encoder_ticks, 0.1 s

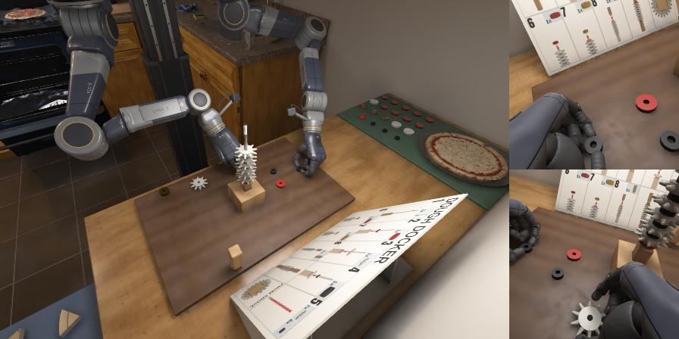R joints 25 53 -107 108 8 -74 111, 406 53 48, 5 40 -92, 99 -12 0, 31, tips 15 15 124, 15 78 126, 7 43 74, -10 40 66, -21 39 60. L joints 64 71 -115 87 79 -22 26, 516 206 14, -5 -41 -91, -99 13 0, 9, tips 17 -28 107, 18 -60 109, 7 -43 74, -10 -40 66, -22 -39 60. Torso joints 585. Base. Camera 878 -225 584, -57 39 -72, 55 84 2
2335,2650,831,3280,2143,1205,3315,31,15,15,124,15,78,126,7,43,74,-10,40,66,-21,39,60,2778,2861,738,3038,2949,1795,2338,9,17,-28,107,18,-60,109,7,-43,74,-10,-40,66,-22,-39,60,585,0,0,2048

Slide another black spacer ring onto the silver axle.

2335,2650,830,3281,2143,1204,3316,31,15,15,124,15,78,126,7,43,74,-11,40,66,-21,39,60,2782,2877,750,3061,2938,1780,2364,3,17,-33,104,19,-55,105,7,-43,71,-10,-40,63,-21,-39,57,585,0,0,2048
